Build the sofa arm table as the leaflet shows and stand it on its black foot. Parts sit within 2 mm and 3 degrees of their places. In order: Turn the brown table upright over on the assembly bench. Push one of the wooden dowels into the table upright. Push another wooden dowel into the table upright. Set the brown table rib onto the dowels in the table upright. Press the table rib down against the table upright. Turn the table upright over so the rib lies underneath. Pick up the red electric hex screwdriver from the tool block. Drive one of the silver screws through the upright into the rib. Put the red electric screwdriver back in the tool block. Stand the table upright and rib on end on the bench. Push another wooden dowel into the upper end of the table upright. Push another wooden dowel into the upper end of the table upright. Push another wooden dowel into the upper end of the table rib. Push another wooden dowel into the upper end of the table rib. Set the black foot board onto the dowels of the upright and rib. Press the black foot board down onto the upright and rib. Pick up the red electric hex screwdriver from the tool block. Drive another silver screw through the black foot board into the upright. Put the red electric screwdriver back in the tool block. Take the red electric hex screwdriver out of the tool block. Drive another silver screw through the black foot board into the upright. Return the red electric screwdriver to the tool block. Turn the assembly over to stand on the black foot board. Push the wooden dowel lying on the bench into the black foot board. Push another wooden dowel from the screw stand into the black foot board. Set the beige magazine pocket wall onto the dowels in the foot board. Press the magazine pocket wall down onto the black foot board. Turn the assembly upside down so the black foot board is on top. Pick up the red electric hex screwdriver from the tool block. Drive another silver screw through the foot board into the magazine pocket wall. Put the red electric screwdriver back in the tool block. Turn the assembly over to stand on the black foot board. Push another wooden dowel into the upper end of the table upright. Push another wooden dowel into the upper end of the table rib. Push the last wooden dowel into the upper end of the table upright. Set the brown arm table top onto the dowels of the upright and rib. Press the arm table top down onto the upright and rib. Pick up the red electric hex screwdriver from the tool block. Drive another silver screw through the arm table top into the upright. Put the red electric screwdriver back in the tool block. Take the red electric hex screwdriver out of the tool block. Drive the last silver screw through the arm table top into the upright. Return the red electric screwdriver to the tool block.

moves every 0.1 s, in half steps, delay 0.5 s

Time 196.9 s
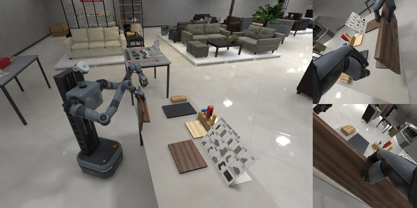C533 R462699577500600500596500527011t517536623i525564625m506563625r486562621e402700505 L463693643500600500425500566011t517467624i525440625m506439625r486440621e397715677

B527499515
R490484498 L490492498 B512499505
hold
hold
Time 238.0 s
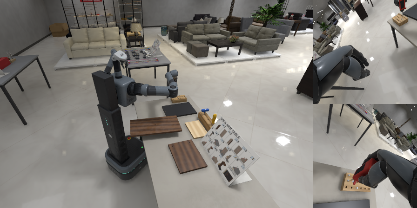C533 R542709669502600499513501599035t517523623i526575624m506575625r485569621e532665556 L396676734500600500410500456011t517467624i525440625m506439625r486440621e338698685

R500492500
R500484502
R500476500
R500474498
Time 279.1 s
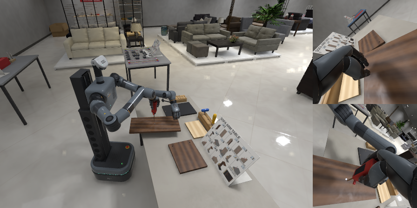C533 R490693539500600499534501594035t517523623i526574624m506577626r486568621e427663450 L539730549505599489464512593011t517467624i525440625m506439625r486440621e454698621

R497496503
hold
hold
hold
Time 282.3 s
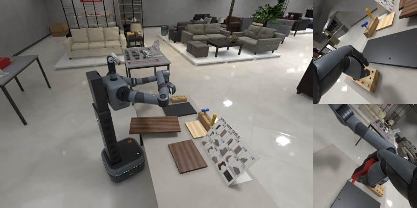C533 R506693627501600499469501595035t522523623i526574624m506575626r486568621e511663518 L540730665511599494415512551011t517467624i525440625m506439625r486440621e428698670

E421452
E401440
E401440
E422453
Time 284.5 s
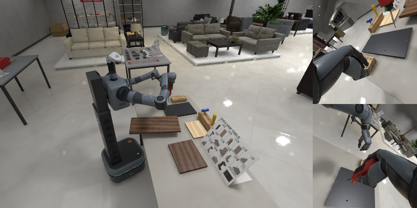C533 R532693612500600500507500600035t520523623i526574624m506575625r486568621e505660504 L513721679509599496407510536011t517467624i525440625m506439625r486440621e404706682

R583498450502536500500 L413470547498484504500
R583498450502536498500 L411468545498484504500
R583498450500538498500 L411468545501484506500
R583498452500536500500t506545479 L413470545501484506500
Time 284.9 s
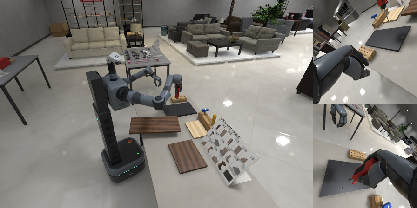C533 R551693601499600500535500594035t519523623i526574624m506576625r486568621e503657499 L494714688507600498403508524011t517467624i525440625m506439625r486440621e388707686

R583498452500536500500 L413470545500484504500
R582498450500536500500 L413468545500484504500
R581496450500536500500 L413468545498484504500e454494489
R583496452500536500500 L411468547498484504500e458496489
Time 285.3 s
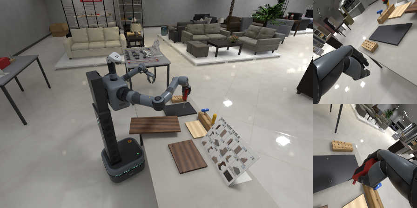C533 R569693590499600501559500580035t519523623i526574624m506576625r486568621e502658499 L475707698505600499401505512011t517467624i525440625m506439625r486440621e373705688

R583498452502536498500 L413470545501484506500e461494491
R581498452500536498500 L413470545501484506500
R581498452500536500500 L419472542500484504500
R581498454500536500500 L449484526
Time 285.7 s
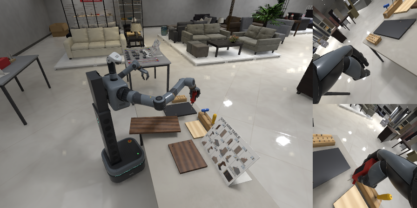C533 R586693581498600502577500564035t520523623i526574624m506576625r486568621e504659501 L458701706504600500400504501011t517467624i525440625m506439625r486440621e363704687

R577500456500534498500 L481494510
R558516467500526498500
R534532482500516498500
R513522492
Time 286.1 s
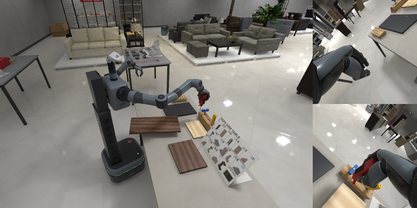C533 R605693570499600503592500540035t520523623i526574624m506575625r486568621e508660509 L439694716501600500401501489011t517467624i525440625m506439625r486440621e354703684

L498498498500498500500
hold
R498496502 L498500500
hold
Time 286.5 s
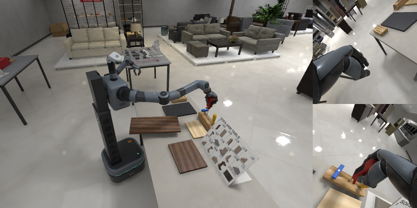C533 R620696561499600504598501519035t520523623i526574624m506575625r486568621e512661523 L435693718500600500401500487011t517467624i525440625m506439625r486440621e352703683

hold
hold
R498496502t506545479
hold
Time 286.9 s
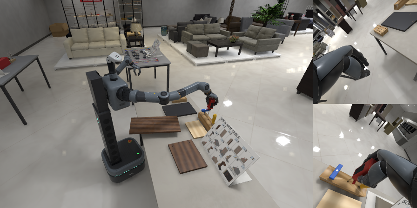C533 R620698561500600503598500517035t520523623i526574624m506575625r486568621e512662525 L435693718500600500401500486011t517467624i525440625m506439625r486440621e352703684

hold
R500496500
hold
R500502500498500498500
R500510500496500497500
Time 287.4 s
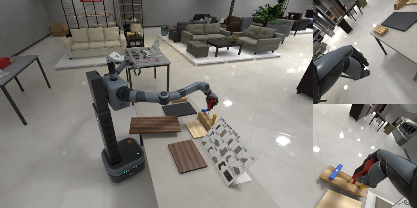C533 R621698561500600503598500518035t521523623i526574624m506575625r486568621e512662525 L435693718500600500401500486011t517467624i525440625m506439625r486440621e352703684

R502516500495500495500
R502516500495500495500
R500514500496500497500
R500510500
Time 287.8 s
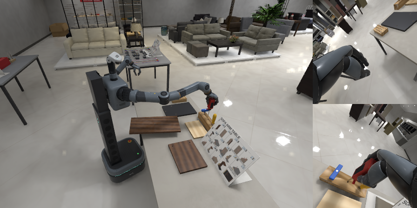C533 R621698561500600503598499518035t521523623i526574624m506575625r486568621e512662525 L435693718500600500401500486011t517467624i525440625m506439625r486440621e352703684

R500506500 L498500500
hold
hold
hold
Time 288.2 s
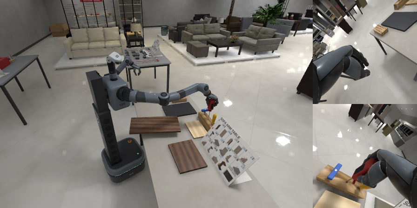C533 R621702561503600500598497518035t521523623i526574624m506575625r486568621e512664524 L435693718500600500401500486011t517467624i525440625m506439625r486440621e352703684

hold
hold
R498496498
Re499490494
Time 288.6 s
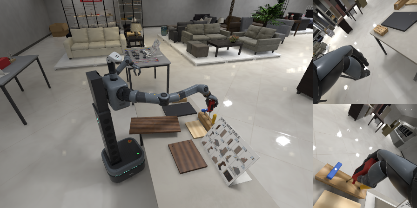C533 R622704561504600499598497518035t521523623i526574624m506575625r486568621e512665524 L435693718500600500401500486011t517467624i525440625m506439625r486440621e352703683

hold
R498494498500502498500
R498496500
R500496500500500500500
R500500502
R498504502
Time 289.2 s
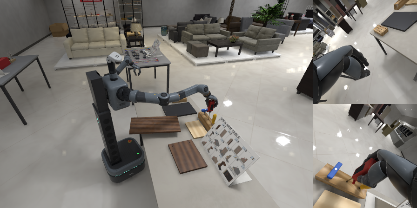C533 R621704561504600499598497518035t521523623i526574624m506575625r486568621e512664523 L435693718500600500401500486011t517467624i525440625m506439625r486440621e352702683

R498506500
R500506498
R500506498
R500510500
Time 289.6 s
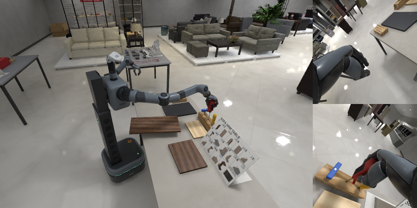C533 R622704561504600499598496517035t521523623i526574624m506575625r486568621e512664523 L435693718500600500401500486011t517467624i525440625m506439625r486440621e351702683

hold
hold
hold
hold
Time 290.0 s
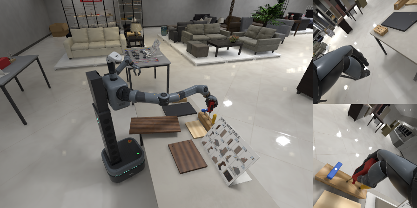C533 R621705561504600499598496517035t521523623i526574624m506575625r486568621e512664523 L435693718500600500401500486011t517467624i525440625m506439625r486440621e351702683

R502504498
R502500498
R502494498
R500490500
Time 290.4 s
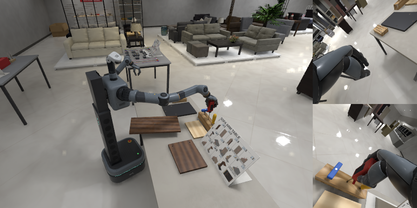C533 R621705561504600499598496517035t521523623i526574624m506575625r486568621e512665523 L435693718500600500401500486011t517467624i525440625m506439625r486440621e351702683

hold
R498490500
hold
hold
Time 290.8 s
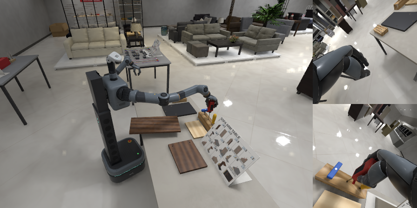C533 R621705561504600499598496517035t521523623i526574624m506575625r486568621e512664523 L435693718500600500401500486011t517467624i525440625m506439625r486440621e351702683

R502500502
R504504502
R502506502
R498506502
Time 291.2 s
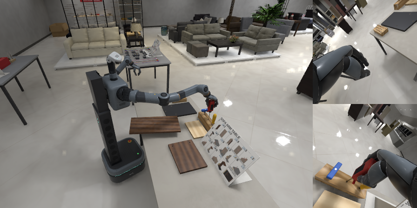C533 R621704561504600499598496517035t521523623i526574624m506575625r486568621e512664523 L435693718500600500401500486011t517467624i525440625m506439625r486440621e352702683

R498508500
R500510498
hold
hold
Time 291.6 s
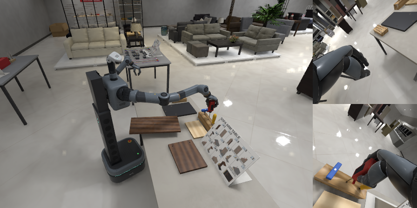C533 R622705561504600499598496517035t521523623i526574624m506575625r486568621e512664524 L435693718500600500401500486011t517467624i525440625m506439625r486440621e352702683

hold
R500504500
R500500500
R502494500
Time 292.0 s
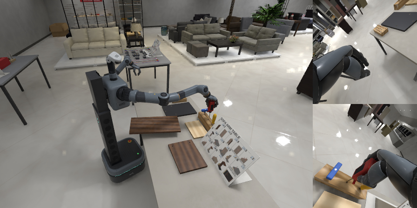C533 R622705561505600499598496517035t521523623i526574624m506575625r486568621e512665524 L435693718500600500401500486011t517467624i525440625m506439625r486440621e351702683

R500490500
hold
R498492500
hold
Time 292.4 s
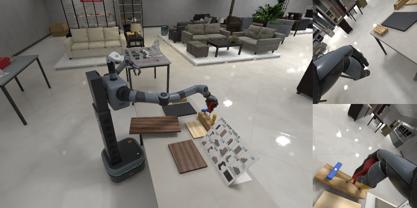C533 R622705561504600499598496517035t521523623i526574624m506575625r486568621e512665524 L435693718500600500401500486011t517467624i525440625m506439625r486440621e351702683

hold
R496500498
R492502499
R494504497
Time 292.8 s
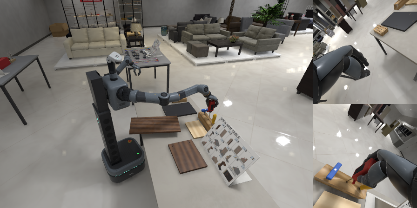C533 R622704561504600499598496517035t521523623i526574624m506575625r486568621e512664524 L435693718500600500401500486011t517467624i525440625m506439625r486440621e352702683

R498504498
R500506500
R500510500t503545479
hold
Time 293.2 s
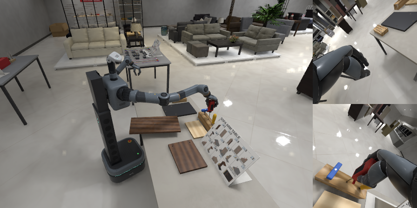C533 R622705561504600499598496517035t521523623i526574624m506575625r486568621e512664524 L435693718500600500401500486011t517467624i525440625m506439625r486440621e352702683

hold
hold
hold
R500504498
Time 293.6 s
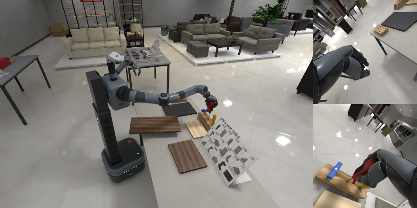C533 R621705561504600499598496517035t521523623i526574624m506575625r486568621e512665523 L435693718500600500401500486011t517467624i525440625m506439625r486440621e351702683

R500500498
R502494498
R500490500
R500490502
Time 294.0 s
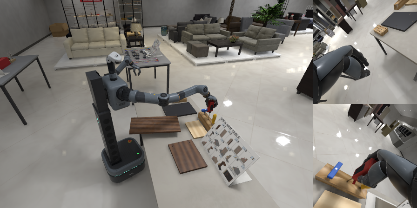C533 R621705561504600499598496517035t520523623i526574624m506575625r486568621e512665523 L435693718500600500401500486011t517467624i525440625m506439625r486440621e351702683

hold
R498494500
hold
hold
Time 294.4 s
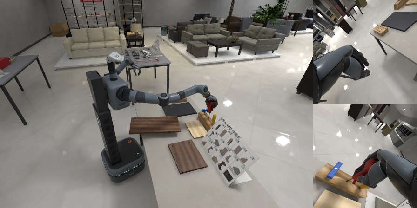C533 R621705561504600499598496517035t520523623i526574624m506575625r486568621e512665522 L435693718500600500401500486011t517467624i525440625m506439625r486440621e351702683

R500500502
R500504502t506545479
R500506502
R500506500
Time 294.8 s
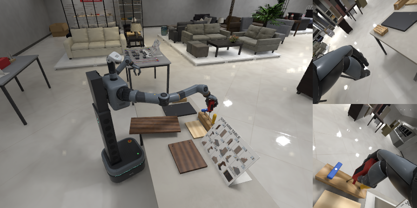C533 R621704561504600499598496517035t520523623i526574624m506575625r486568621e512664523 L435693718500600500401500486011t517467624i525440625m506439625r486440621e352702683

R498506500
R500510500
hold
hold
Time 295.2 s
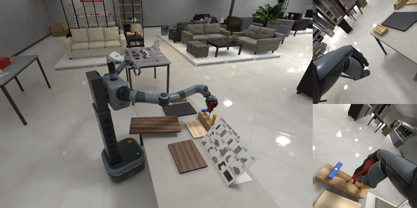C533 R621705561504600499598496517035t521523623i526574624m506575625r486568621e512665523 L435693718500600500401500486011t517467624i525440625m506439625r486440621e352702683

hold
R500504498
R500498498
R502494500
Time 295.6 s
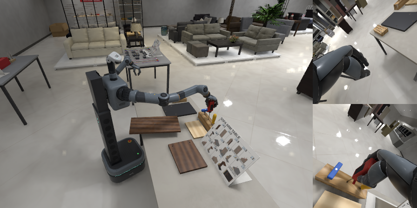C533 R621705561505600499598496517035t521523623i526574624m506575624r486568621e512665523 L435693718500600500401500486011t517467624i525440625m506439625r486440621e351702683

R500490500
R498488500
hold
hold
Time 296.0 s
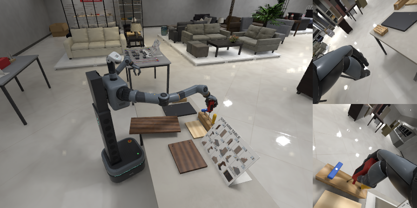C533 R621705561504600499598496517035t521523623i526574624m506575625r486568621e512665523 L435693718500600500401500486011t517467624i525440625m506439625r486440621e351702683

hold
R502502498
R503504496
R502506498
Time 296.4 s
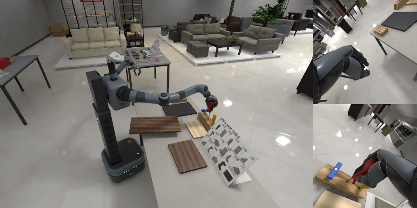C533 R621704561504600499598496517035t521523623i526574624m506575625r486568621e512664523 L435693718500600500401500486011t517467624i525440625m506439625r486440621e352702683

R500506500
R498508500
R498510500t503545480m500481494
hold
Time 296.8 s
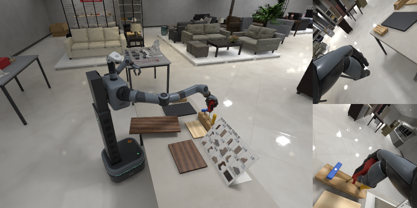C533 R622705561504600499598496517035t521523623i526574624m506575625r486568621e512664523 L435693718500600500401500486011t517467624i525440625m506439625r486440621e352702683

R502510498
hold
hold
hold
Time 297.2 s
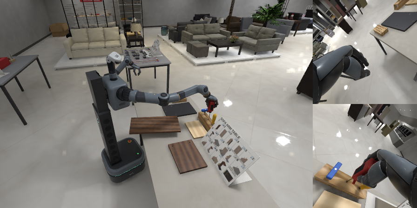C533 R622705561505600499598496517035t521523623i526574624m506575624r486568621e512665524 L435693718500600500401500486011t517467624i525440625m506439625r486440621e351702683

R500506500
R500500500
R500494500
R500490500t506545479
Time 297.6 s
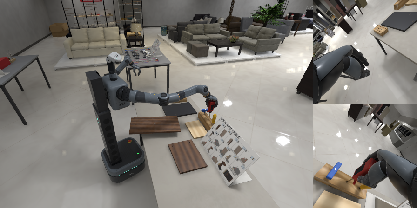C533 R622705561505600499598496517035t520523623i526574624m506575625r486568621e512665524 L435693718500600500401500486011t517467624i525440625m506439625r486440621e351702683

hold
hold
hold
hold
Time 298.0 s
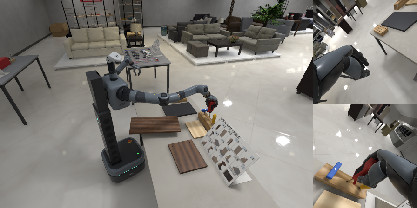C533 R622705561504600499598496517035t520523623i526574624m506575625r486568621e512665524 L435693718500600500401500486011t517467624i525440625m506439625r486440621e351702683

R500500502498500504500
R500502502499500508500
R499502504499500506500
R498504502
R498504500
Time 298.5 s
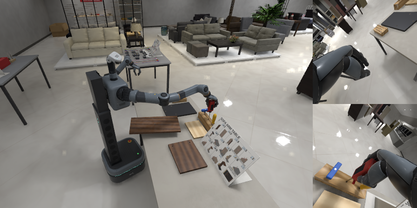C533 R622704561504600499598496517035t521523623i526574624m506575625r486568621e512665524 L435693718500600500401500486011t517467624i525440625m506439625r486440621e352702683

R500504498
hold
hold
hold
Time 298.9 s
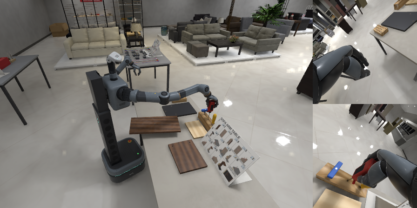C533 R622705561500600498599501517035t521523623i526574624m506575625r486568621e513664529 L435693718500600500401500486011t517467624i525440625m506439625r486440621e351702683

hold
R498502500
R498508500
R498510500
